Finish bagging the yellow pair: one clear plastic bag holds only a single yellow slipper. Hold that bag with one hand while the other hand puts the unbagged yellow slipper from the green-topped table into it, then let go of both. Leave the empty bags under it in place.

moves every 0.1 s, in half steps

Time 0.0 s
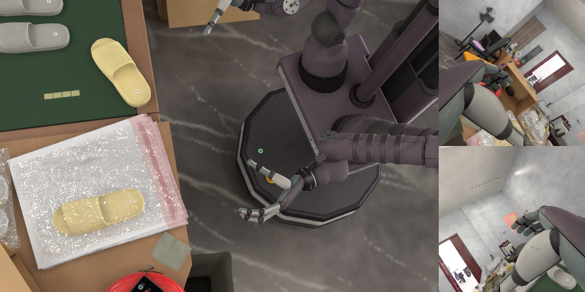C570 R527836459424504435439460568114t515476637i521609641m504609641r487610636l472611618e655821525 L566871351402502518518501598114t515524637i521391641m504391641r487390636l472389618e700824364

hold
Lm500502500
Li498500500m500520499r500512501l500503502
Li496500500m500552482r501549491l498528508
Li495500500m502564459r502570464l501567494
Li496500500m503547445r504558438l505574459
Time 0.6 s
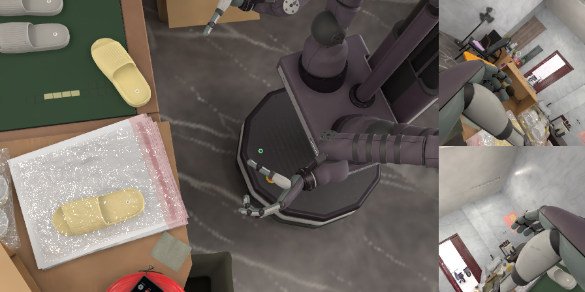C570 R527836459424504435439460568114t515476637i521609641m504609641r487610636l472611618e655821525 L566871351402502518518501598092t515525637i517391641m504445620r489442624l471425626e700824364

Lr502527452l506544439
Lr502505474
Lm500501495r500500491l501497483
Rt500501500i500499500m500499500r500499500l500499500 Lt500499500i500501500r500499495l501498495
R497504499503498503500t500504501i500498500r500496500l500497502 L496502501499502498500t500489502i500512500
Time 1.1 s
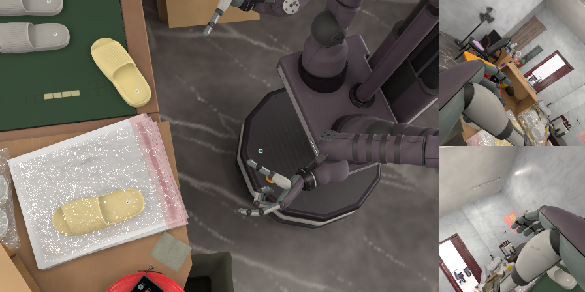C570 R527836459424504435439460568114t515476638i521609641m504609641r487610636l472611618e655821525 L566871351402502518518501598082t515525637i515391641m507465581r491468571l477469564e700824364

R496512495510496505500t500517505i500489501m500492500 L489506504496504495500t500486502i500512500
R490524489518492511500t500501501i500497500m500497500 L477512508493508492500t500485502i500512500
R485534482527488516500 L466518512489512487500i500512500
R482542479532486521500 L460522514486514484500i500512500
R481544477533484523500 L456524515486514484500i500512500
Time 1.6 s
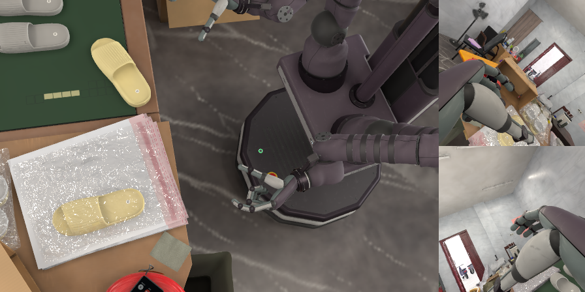C570 R525842456428508431439445558111t515479639i521605641m504606641r487606636l472608620e649820524 L561874353403510523524505597052t515506642i515412641m507465580r491468570l477468563e695822365

R483546476536484524500 L457524517485514482500t500496498i500512500
R483544474536484524500 L455524517485516482500t500491499i500512500
R483546474536484524500 L455524516485516482500t500489500i500512500
R483546474535484522500 L456524515486516484500t500489500i500505500
R483546474535484522500 L456524515486516484500t500491500i500504500
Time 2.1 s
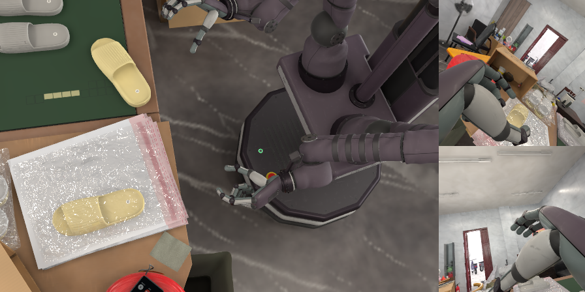C570 R521852450434515426445423533111t515479638i521605641m504606641r487606636l472608620e637818521 L552880357409525532536512593032t515495640i515430641m507465580r491468570l477468563e684819367

R483544476535484522500 L457524517486516484500t500493500
R483544476535484522500 L455524517485514482500t500493500
R483544476533484523500 L455524517485514482500t500500499i500506499m500500499
R483544474534484524500 L455522517485514482500t501489498i502516495m500500496r500500497l500500497
R483546474536484524500 L455524517485516482500t500499500i500499500m499500500r500501500l501500500
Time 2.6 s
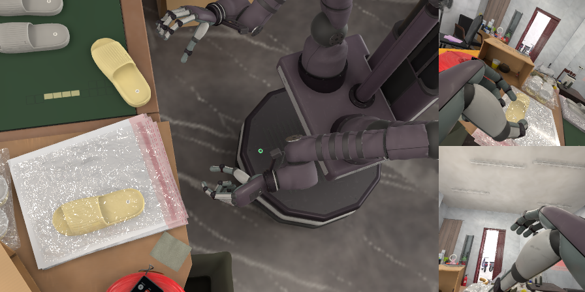C570 R517862445440525424457410505111t515479638i521605641m504606641r487606636l472608620e625817517 L542886361417540539548516586018t516485639i516439639m507465579r491468569l477468562e674817370

R483546474536484524500 L455524517486516484500m500500501r500500501l500500501
R483544476535484522500 L455524517486516484500t499503501
R485544474535484522500 L455522517486516484500
R483544476535484522500 L455522517485514482500
R485544474535484522500 L455522517485514482500
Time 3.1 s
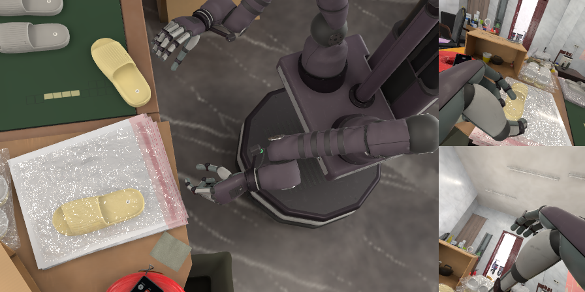C570 R513873439444535425474407476111t515479638i521605641m504606641r487606636l472608620e614819514 L533893365428555543560517578021t515485640i515432640m507465580r491468570l478468563e662817373

R485544474535484522500 L455524517486514484500
R485544474536484524500 L455524516486516484500
R483542474536484524500 L455524517486516484500
R485542474537484523500 L455522517485516482500
R485544474537484521500 L455524517485514482500
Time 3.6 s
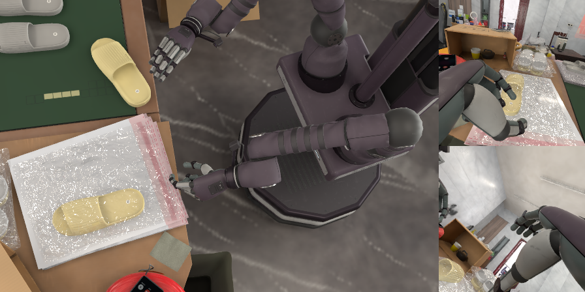C570 R509883433445546430494414449111t515479638i521605641m504606641r487606636l472608620e605822512 L523899369441568544571517569021t515485640i515432640m507465580r491468570l478468563e650818376

R485542474535484522500 L455524517486514484500
R484544472535484522500 L453524518486516484500
R484544472536484524500 L454524520486516484500
R486544471536484524500 L454524520486516484500
R487544473535484522500 L454524520486514484500
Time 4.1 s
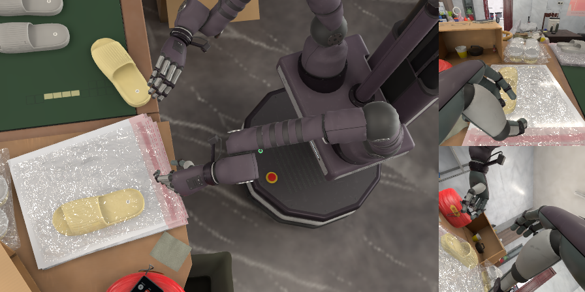C570 R505894428445554437514431429111t515479638i521605641m504606641r487606636l472608620e598824509 L514905373456579542580514558021t515485640i515432640m507465580r491468570l478468563e638821381

R487542473535484522500 L453524518486514484500
R486544471535484522500 L455524517485514482500
R486544471536484524500 L455524517485516482500
R486544471537486523500 L454524520486516484500
R485544474537486523500 L454526520486516484500
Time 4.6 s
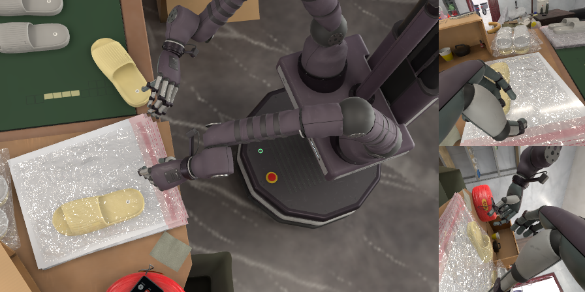C570 R502904422442561446533456416111t515479638i521605641m504606641r487606636l472608620e592827505 L504911377472588538588508548021t515485640i515432640m507465580r491468570l478468563e625827385

R486544471535484522500 L454526520486514484500
R486544471535484522500 L454526520486514484500
R486544471535484522500 L460532518487514486500
R488544470536484524500 L467540514489512487500
R488546470536486524500 L476552510493508492500
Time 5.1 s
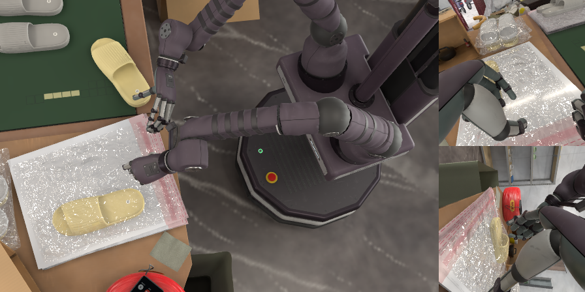C570 R498914417438564455548486413111t515479638i521605641m504606641r487606636l472608620e587829499 L495919380486594531593501537021t515485640i515432640m507465580r491468570l478468563e613836389

R488546470535486522500 L486564507494504496500
R490552472529488517500 L494566502497502499500
R493558473522490514500 L500556500
R498558475513494508500 L502538499
R502550480 L503520501
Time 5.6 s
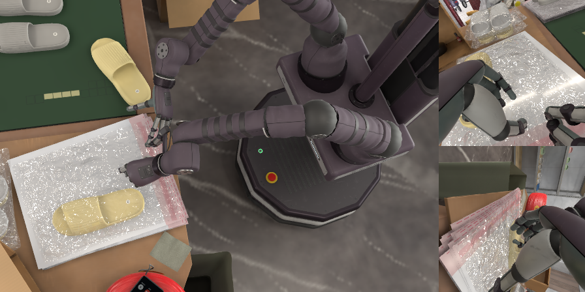C570 R495926411433564463555509417111t515479638i521605641m504606641r487606636l472608620e581833492 L493931381489595529594500535021t515485640i515432640m507465580r491468570l478468563e608842389

R502534487
R502518495
hold
hold
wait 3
R504496499 L504496499
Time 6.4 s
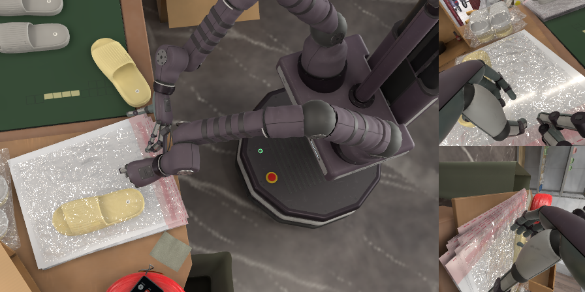C570 R495931409433564463555510417111t515479638i521605641m504606641r487606636l472608620e579835491 L493932381489595529593500536021t515485640i515432640m507465580r491468570l478468563e607842389

hold
hold
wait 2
R504500501
R507502502 L503500501
R509506501 L504502501499500503500
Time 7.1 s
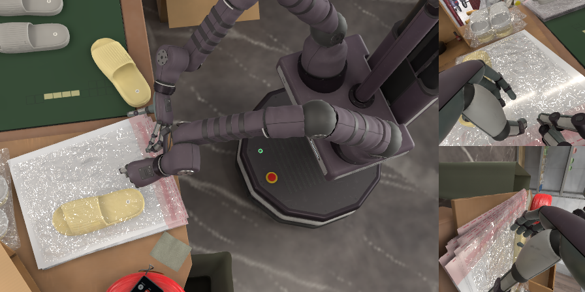C570 R496931409433564463555510417111t515479638i521605641m504606641r487606636l472608620e579835491 L494932381489595529593500535021t515485640i515432640m507465580r491468570l478468563e607842389

R508508499 L505506502
R508512497 L504508501
R505512496 L504510501
R503512497 L504512501
R502512495 L504512501
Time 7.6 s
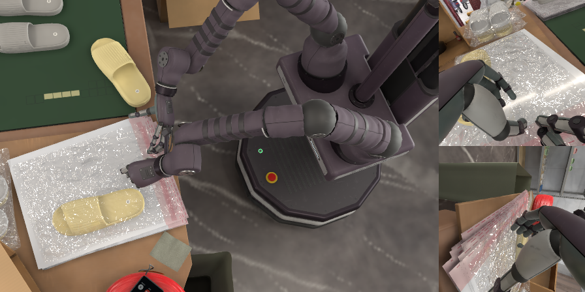C570 R497933409433564463555510417111t515479638i521605641m504606641r487606636l472608620e578835490 L494934381488595529593501535021t515485640i515432640m507465580r491468570l478468563e607842390

R502512495 L505512502
R502512495 L504512501
R501512497 L503512501
R501512497 L502512499
R501512497 L502512499
